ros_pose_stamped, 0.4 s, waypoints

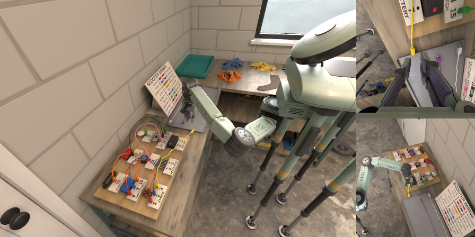R 660 52 144, 4 -12 -99, 96 -28 7, 20. Base. Camera 439 808 812, 28 -71 -64, -94 -33 -5
pose: {position: {x: 0.6604, y: 0.0522, z: 0.1436}, orientation: {x: 0.799, y: 0.598, z: -0.021, w: 0.062}}
gripper: {position: 0.0204}
base: {forward: 0.0000, left: 0.0000, turn_left: 0.000}

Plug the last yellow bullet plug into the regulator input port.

pose: {position: {x: 0.6613, y: 0.0382, z: 0.0817}, orientation: {x: 0.767, y: 0.634, z: -0.077, w: 0.066}}
base: {forward: 0.0000, left: 0.0001, turn_left: 0.000}
